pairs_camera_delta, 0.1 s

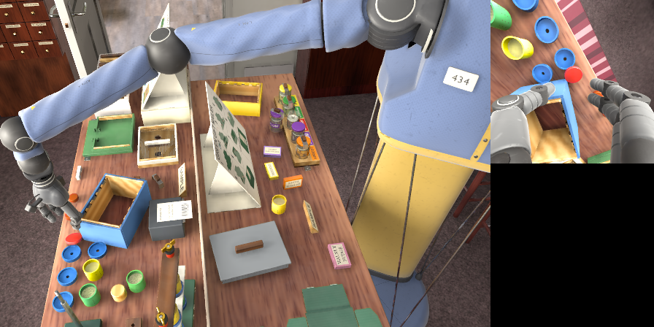R -562 173 1300, 0 69 72, -89 -33 32, 62, tips 0 -43 177, 15 41 178, -15 41 178. Base. Camera 1956, 0 -70 -72

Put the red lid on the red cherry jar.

position x=-3 y=+23 z=+25 rotation rx=+0.1 ry=-0.3 rz=+0.1 grip=+1 thumb thumb_x=+0 thumb_y=+0 thumb_z=+0 index index_x=+0 index_y=+0 index_z=+0 middle middle_x=+0 middle_y=+0 middle_z=+0 | base forward=+0 left=+0 turn_left=+0.0
